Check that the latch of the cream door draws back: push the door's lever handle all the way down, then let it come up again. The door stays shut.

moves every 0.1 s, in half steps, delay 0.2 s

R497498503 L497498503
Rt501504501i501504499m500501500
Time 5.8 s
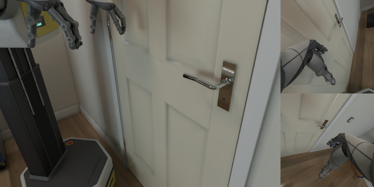C530 R445535381500600500598500481104t509490633i525612635m507613635r489613631e357510332 L464548460500600500402500519104t509510633i525388635m506387635r489387631e422419501

Rt503524505i504518492m500512499r499505499
Rt510563500i508533480m500532491r496519493
Rt514580489i510538472m500544481r491532484 L500500503
Rt513569482i508529473m499539476r489533479
Rm499524481r491527477
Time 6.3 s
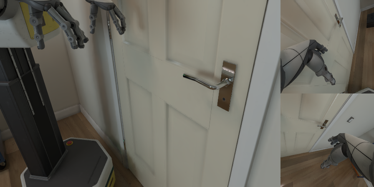C530 R445535381500600500598500481090t515530638i531636623m507635631r486625628e357510332 L464548460500600500402500519104t509510633i525388635m506387635r489387631e422419501

Rm500512487r495516484
Rt502509493i501503496
hold
R508504503499498499500t501504497m500501499
R523514504497494494500
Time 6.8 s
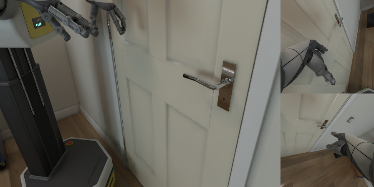C530 R445535381500600500598500481061t526586618i537657602m506669606r475660601e357510332 L464548460500600500402500519104t509510633i525388635m506387635r489387631e422419501

R541526506498490489500
R558538506496486484500
R572546507495482483500
R582552506494478479500e533526494
R588556506495478477500e544560497
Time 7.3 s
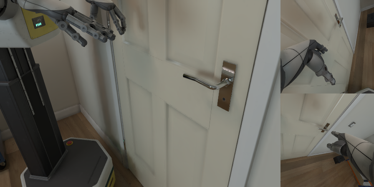C530 R455542382508600498599492490060t526588616i537658601m506670605r475660601e359509332 L464548460500600500402500519104t509510633i525388635m506387635r489387631e422419501

R587558509495478477500e550590500
R589556510494478476500e549596506
R589558510494480476500
R590558512495480477500
R590558515495480477500e549548512
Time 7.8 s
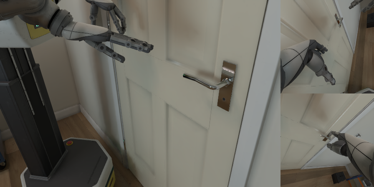C530 R480558383527596496596474511059t526588616i537658601m506670605r475660601e371524332 L464549459500600500402500519104t509510633i525388635m506387635r489387631e422419501

R589558516495480480500e555512506
R587558514495480480500e559500505
R582556514496484481500e561498506
R573552517496486484500e565492508
R560544518496490487500e558494509
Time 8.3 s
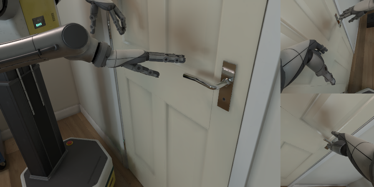C530 R502572386542591498587460528059t526588616i537658601m506670605r475660601e386534334 L464548460500600500402500519104t509510633i525388635m506387635r489387631e422419501

R546538517497492491500e552500512
R532528517e541504511
R519520512500498497500e527504508
R508510509e517504506
R503502506e508502503 L497498503
